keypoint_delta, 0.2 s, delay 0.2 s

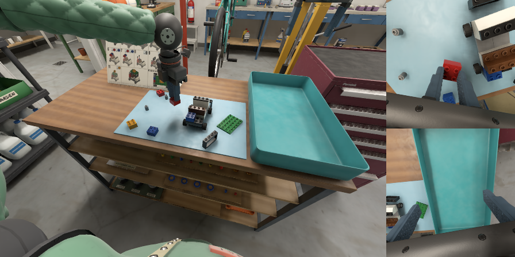R 377 119 555, 0 100 0, 99 0 -11, 110. L -73 312 475, 0 100 0, 65 0 -76, 25. Camera 416, 0 72 69, 100 0 0

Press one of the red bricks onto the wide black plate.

R500500501501501499501501499 L558464453489500523512500476
